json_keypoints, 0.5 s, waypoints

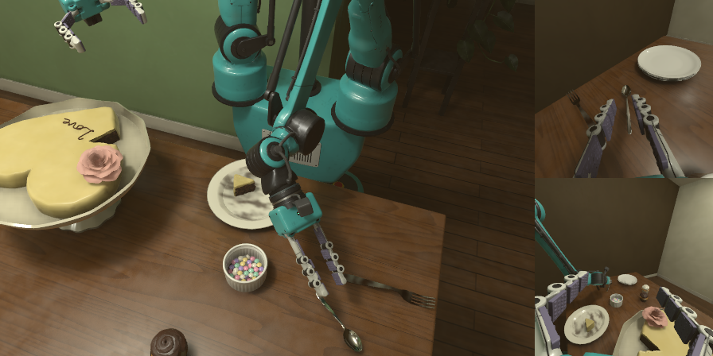R 381 -276 385, 54 84 -7, 83 -55 -11, 116. L 572 214 84, 53 66 -54, 81 -59 7, 31. Camera 964 234 806, -62 -22 -76, -34 94 0
{"right": {"points": [315.8, -376.4, 394.0, 324.9, -238.8, 393.0, 437.4, -313.5, 377.8]}, "left": {"points": [509.2, 135.1, 148.3, 593.0, 199.1, 85.5, 551.7, 229.1, 81.8]}}

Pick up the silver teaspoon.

{"right": {"points": [315.4, -376.3, 394.0, 324.3, -238.6, 393.0, 437.0, -313.2, 378.0]}, "left": {"points": [519.6, 143.6, 77.0, 605.7, 206.9, 16.7, 566.3, 239.6, 16.6]}}
